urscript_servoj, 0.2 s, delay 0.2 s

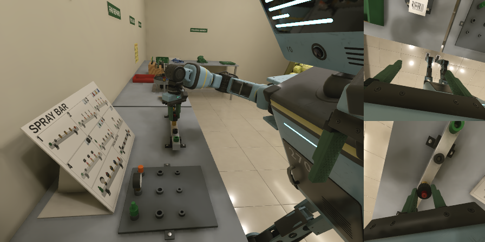R joints 111 74 -69 104 91 -103 -99, 465 -442 953, -1 0 -100, 78 62 -1, 33. L joints 153 56 -75 124 132 -112 79, 316 245 1147, 0 0 -100, 0 -100 0, 110. Torso joints 368. Base. Camera 521 351 1303, -11 -90 -42, -99 10 4
servoj([1.9427, 1.2851, -1.2033, 1.8089, 1.5844, -1.8052, -1.7255]) # right
rq_move(178) # right
servoj([2.6771, 0.9777, -1.3095, 2.1579, 2.3098, -1.9611, 1.3795]) # left
rq_move(0) # left
set_torso([0.368])
set_base([0.000, 0.000, 0.0000])

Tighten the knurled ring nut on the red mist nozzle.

servoj([1.9495, 1.2874, -1.2160, 1.8079, 1.5884, -1.7977, -1.2233]) # right
rq_move(192) # right
servoj([2.6745, 0.9789, -1.3106, 2.1602, 2.3080, -1.9593, 1.3790]) # left
set_torso([0.369])
